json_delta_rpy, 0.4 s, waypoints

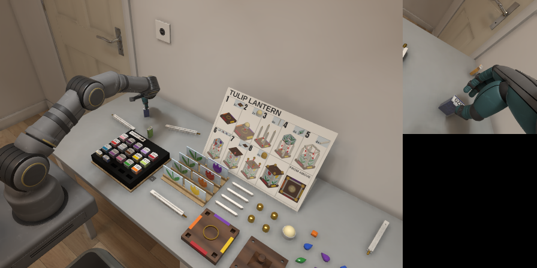R 650 189 869, 7 9 -99, 55 83 11, 27, tips 13 19 105, 17 58 106, 3 59 105. Base. Camera -56 -651 1627, 61 45 -65, 62 -78 5

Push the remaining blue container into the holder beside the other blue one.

{"arm": {"position": {"x": -0.3, "y": 0.4, "z": -22.9}, "rotation": {"roll": 0.0, "pitch": -0.1, "yaw": 0.3}, "grip": 0.14, "thumb": {"thumb_x": 0.1, "thumb_y": 7.5, "thumb_z": 0.0}, "index": {"index_x": 0.0, "index_y": -10.4, "index_z": 0.1}, "middle": {"middle_x": 0.0, "middle_y": -7.8, "middle_z": 0.0}}}
